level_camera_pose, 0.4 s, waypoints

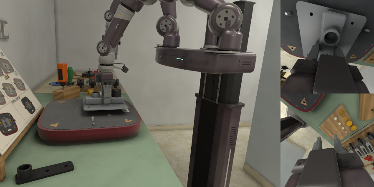R -166 82 1226, 0 100 0, -93 0 36, 40. L -142 246 900, 0 100 0, -27 0 96, 50. Base. Camera 1156, 1 23 97, 100 -4 0
R459521556500600500407500536040 L465561475500600500473500596050 B500500500

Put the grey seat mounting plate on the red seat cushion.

R458521556 L453563472500600501473499596040
